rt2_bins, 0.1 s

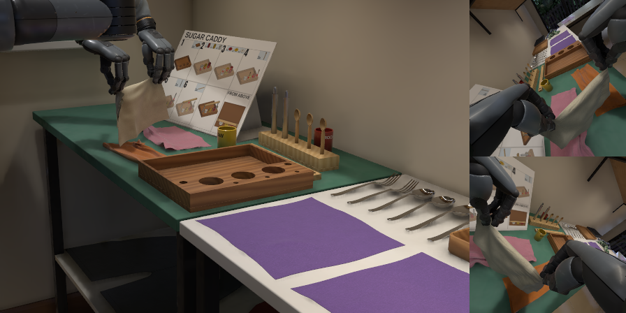R 426 174 963, 4 2 -100, 80 -60 3, 0, tips 14 44 122, 24 50 125, 6 49 125, -13 48 121. L 558 292 963, -4 -3 -100, -51 86 -1, 0, tips 16 -39 125, 24 -53 125, 6 -52 126, -13 -47 121. Base. Camera 133 -1431 1264, 35 89 -29, 93 -36 2

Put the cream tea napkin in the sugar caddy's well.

0 128 128 128 128 128 128 255 128 128 128 128 128 128 128 128 128 128 128 128 128 128 128 128 128 128 255 128 128 128 128 128 128 128 128 128 128 128 128 128 128 116
